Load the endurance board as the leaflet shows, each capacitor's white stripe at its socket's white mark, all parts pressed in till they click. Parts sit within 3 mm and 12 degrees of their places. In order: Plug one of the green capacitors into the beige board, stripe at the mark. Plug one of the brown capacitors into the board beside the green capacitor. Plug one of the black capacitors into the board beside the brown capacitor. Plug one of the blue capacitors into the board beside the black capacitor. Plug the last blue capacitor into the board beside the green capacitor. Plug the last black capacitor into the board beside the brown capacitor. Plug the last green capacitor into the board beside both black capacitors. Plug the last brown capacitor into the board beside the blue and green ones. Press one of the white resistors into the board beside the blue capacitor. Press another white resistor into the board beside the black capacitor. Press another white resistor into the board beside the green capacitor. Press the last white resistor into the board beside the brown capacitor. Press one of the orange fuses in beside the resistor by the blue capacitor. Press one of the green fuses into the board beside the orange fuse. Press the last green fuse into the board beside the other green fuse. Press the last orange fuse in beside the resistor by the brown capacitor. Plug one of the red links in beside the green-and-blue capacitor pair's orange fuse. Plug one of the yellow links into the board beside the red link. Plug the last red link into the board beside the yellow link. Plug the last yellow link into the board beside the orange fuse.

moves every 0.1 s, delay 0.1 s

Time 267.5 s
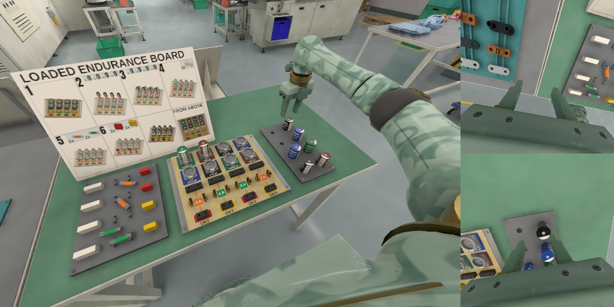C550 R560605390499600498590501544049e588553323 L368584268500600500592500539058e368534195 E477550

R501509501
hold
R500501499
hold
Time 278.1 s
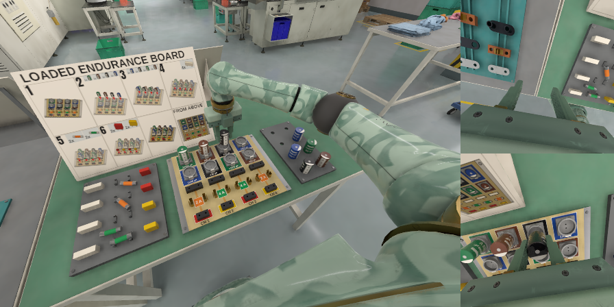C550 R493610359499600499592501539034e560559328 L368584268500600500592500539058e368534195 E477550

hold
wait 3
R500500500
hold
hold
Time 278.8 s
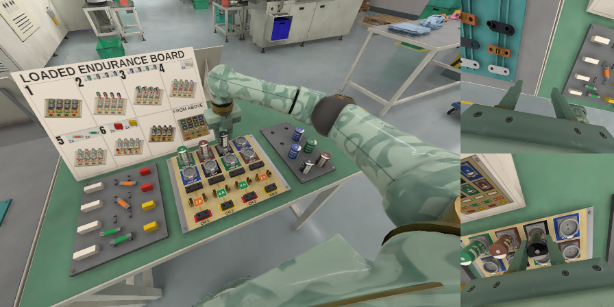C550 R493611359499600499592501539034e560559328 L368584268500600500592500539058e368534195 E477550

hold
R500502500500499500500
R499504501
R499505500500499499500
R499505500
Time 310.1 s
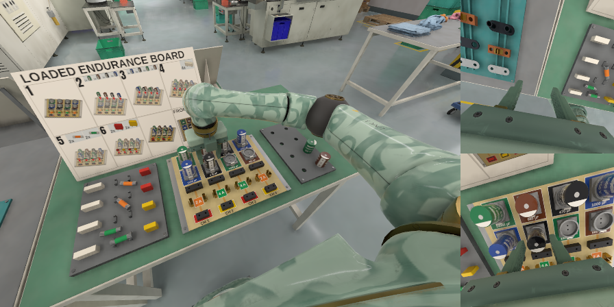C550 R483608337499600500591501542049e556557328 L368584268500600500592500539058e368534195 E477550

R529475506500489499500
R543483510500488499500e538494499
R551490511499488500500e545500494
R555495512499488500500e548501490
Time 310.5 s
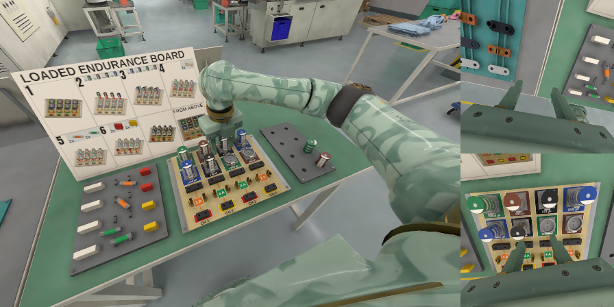C550 R499600340499600500583501556049e571554328 L368584268500600500592500539058e368534195 E477550

R555497512500487499500e547500487
R555500512500487499500e544501485
R556500512500488499500e544500482
R556500512500488499500
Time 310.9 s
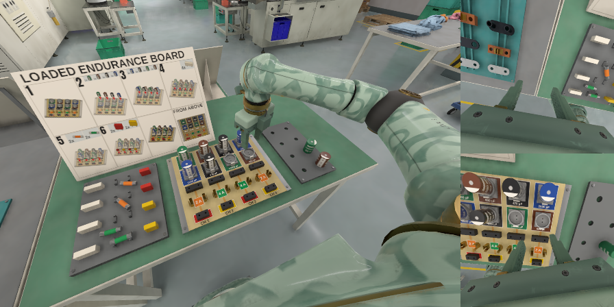C550 R522599346499600500571500571049e591553321 L368584268500600500592500539058e368534195 E477550

R555500512500487499500
R555500512500487499500
R555500512500488499500
R555500512500488499500
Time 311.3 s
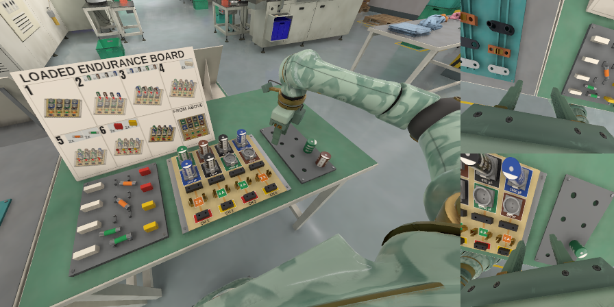C550 R546599351500600500556500583049e607551311 L368584268500600501592500539058e368534195 E477550

R555502512500488499500
R553506512500487499500
R550511511500487499500
R539515509500488500500
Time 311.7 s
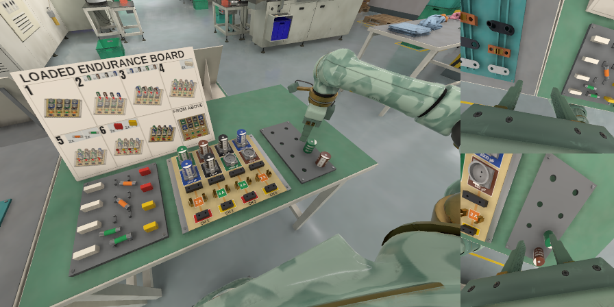C550 R568602357500600500540500592049e617548302 L368584268500600501592500539058e368534195 E477550

R522516505501488500500
R509513502501490499500
R503508500500494499500
R501504500
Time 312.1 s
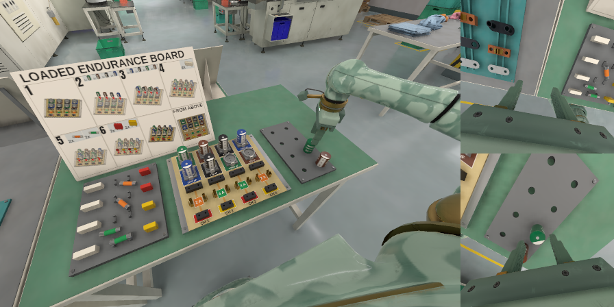C550 R575607358500600500527500596049e619548300 L368584268500600500592500539058e368534195 E477550

hold
hold
R499500500
hold
hold
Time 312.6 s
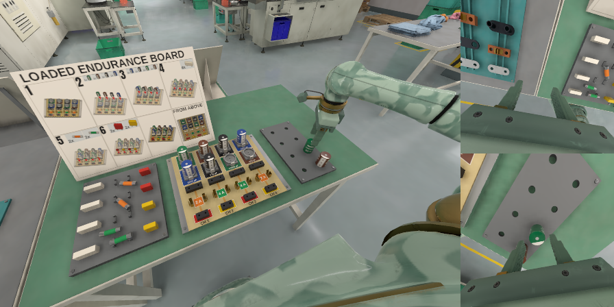C550 R574608358500600500527500596049e618549300 L368584268500600500592500539058e368534195 E477550

hold
R500504499500502501500
R500509499500503501500
R500517500
R500522500
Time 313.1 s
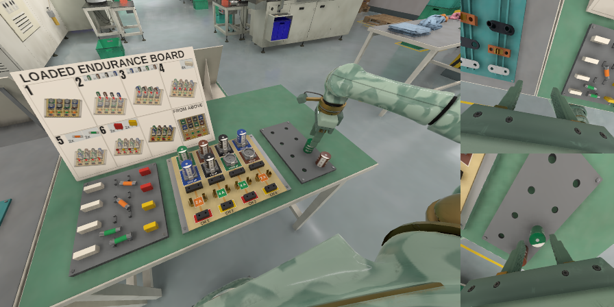C550 R574611358500600500529500596049e618550300 L368584268500600500592500539058e368534195 E477550

R500519500
R500513499
R500507499
R500503499
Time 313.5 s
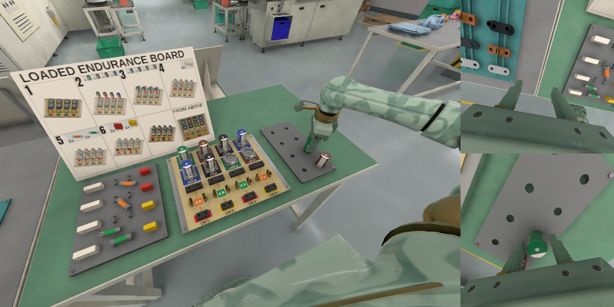C550 R574618358500600500529500596049e618552300 L368584268500600500592500539058e368534195 E477550

hold
hold
R500500500500500500460
R500500500500500500460
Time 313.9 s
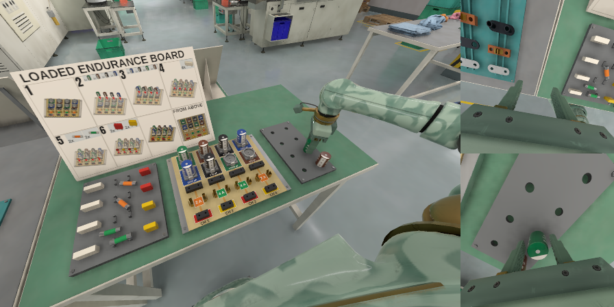C550 R574619358500600500530500596047e618552300 L368584268500600500592500539058e368534195 E477550

R500499500500500500466
hold
hold
R500496500
R500491499500501500500
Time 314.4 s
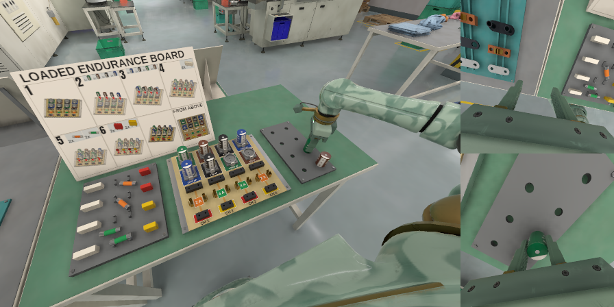C550 R574618358500600500530500596034e618552300 L368584268500600500592500539058e368534195 E477550

R499483499500503500500
R496477498500506500500
R485474497500510500500
R471476494499513500500
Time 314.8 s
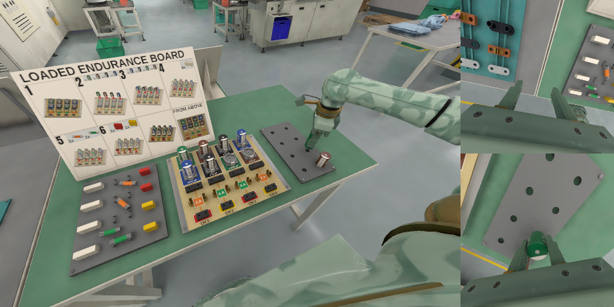C550 R571610358500600500538500593034e618550301 L368584268500600500592500539058e368534195 E477550

R458483492499514500500
R451490491500514500500
R449495490500514500500
R448497490500514501500
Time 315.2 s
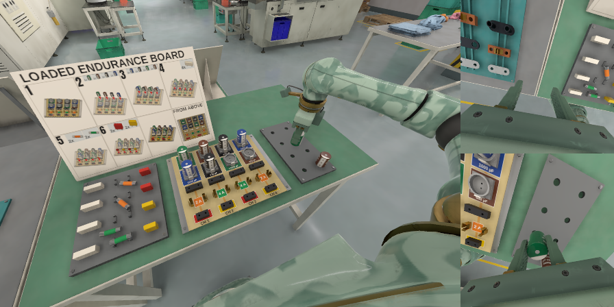C550 R552604354500600500556500583034e609553309 L368584268500600500592500539058e368534195 E477550

R448499490500514501500
R448500490500513501500
R448500490500514500500
R448500490500514500500
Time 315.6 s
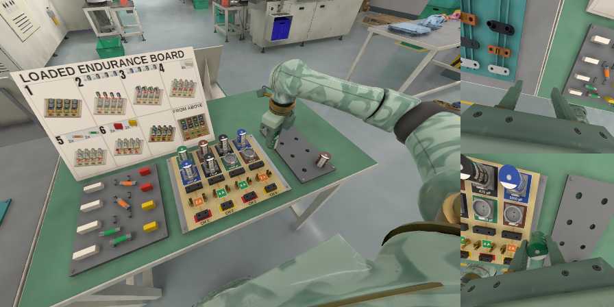C550 R530604350500600500572500570034e595556318 L368584268500600500592500539058e368534195 E477550

R448501490500514501500
R449502490500514501500
R452505490500514501500
R457508491500513501500
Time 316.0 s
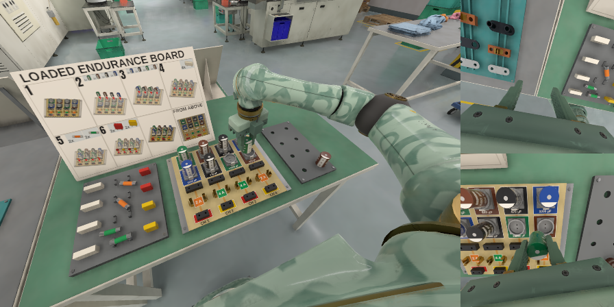C550 R508605345500600499585500553034e578556326 L368584268500600500592500539058e368534195 E477550

R472510494500513501500e476508503
R487510497500512501500
R497508499500508501500
R500504500
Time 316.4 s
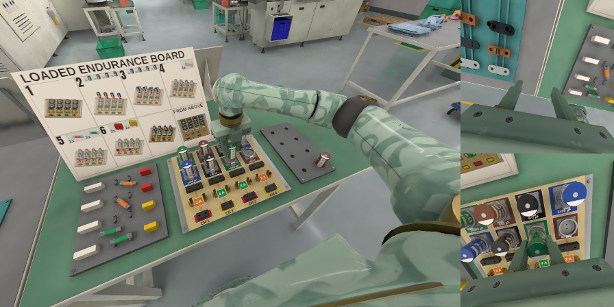C550 R500610344499600499592501539034e571559326 L368584268500600500592500539058e368534195 E477550

R500501500500500500500
hold
R501500499
R501500500
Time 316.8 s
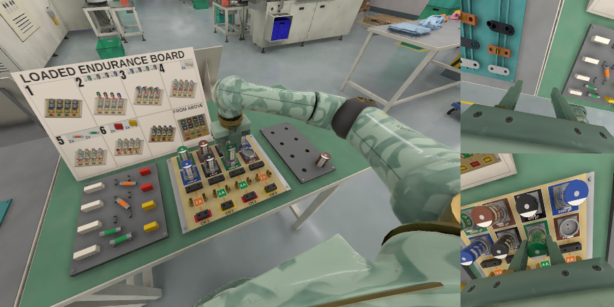C550 R500610344500600499592501539034e571560326 L368584268500600500592500539058e368534195 E477550

hold
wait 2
R500502500
R500505501
R500506501501500500500
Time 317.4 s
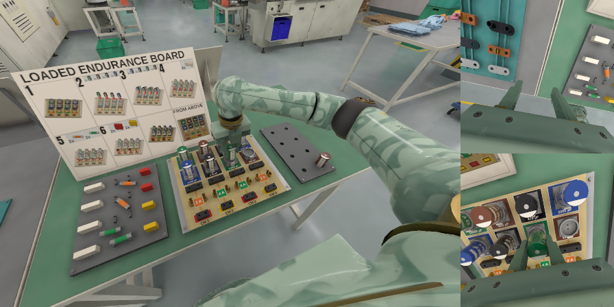C550 R500611344500600499592501539034e571560326 L368584268500600500592500539058e368534195 E477550

R500506500
R500506499
R500506500
R501507500
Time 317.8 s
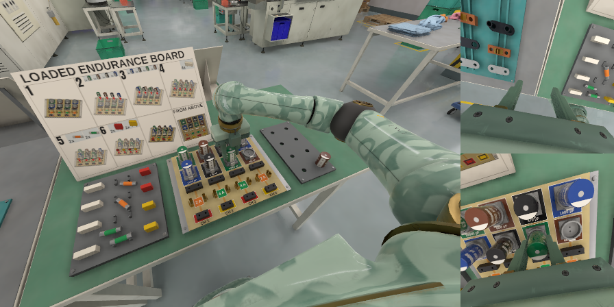C550 R500614344499600500592501539034e571562326 L368584268500600500592500539058e368534195 E477550

R501508500
R501510500
R501511500
R501510500
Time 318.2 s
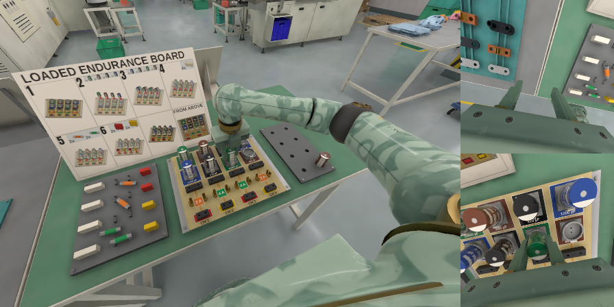C549 R499615345499600500592501539034e571563326 L368584268500600501592500539058e368534195 E477550

hold
R501504500
R501500500
R501498500
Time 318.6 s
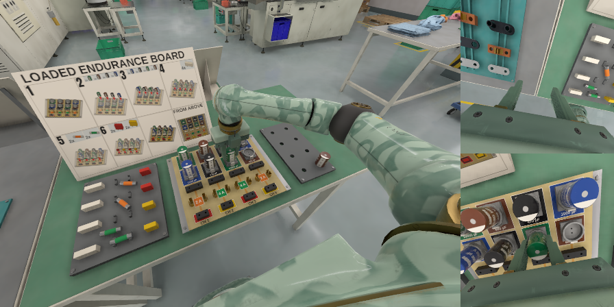C550 R500615344499600500592501539034e571562326 L368584268500600500592500539058e368534195 E477550

hold
R501497500
hold
hold
R501497500500500500515
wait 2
